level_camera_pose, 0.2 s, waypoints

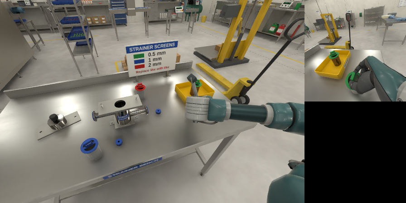R 206 414 439, -16 73 66, 97 0 24, 12, tips 15 26 124, 16 63 125, 6 44 73, -10 40 65, -21 39 59. Base. Camera 517, 0 68 74, 100 0 0
R552604360484573566597500524012t500500500i500500500m500500500r500500500l500500500 B500500500

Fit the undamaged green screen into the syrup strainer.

R552600360484573566597500524000t501512497i501490497m500500497r500500497l501501498
